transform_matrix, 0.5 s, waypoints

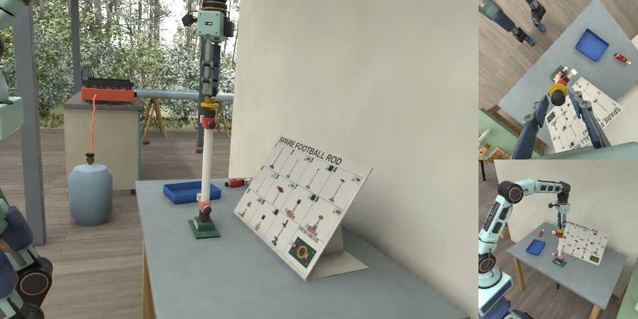R 591 -141 413, 0 0 -100, 53 85 0, 50. Base. Camera 312 -1082 453, 36 90 -23, 93 -35 7
matrix: -0.845 0.535 0.002 0.591 0.535 0.845 0.001 -0.141 -0.001 0.002 -1.000 0.413; gripper: 0.050
base: 0.000 0.000 0.000

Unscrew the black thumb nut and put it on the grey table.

matrix: -0.646 0.763 0.002 0.592 0.763 0.646 0.000 -0.142 -0.001 0.002 -1.000 0.413
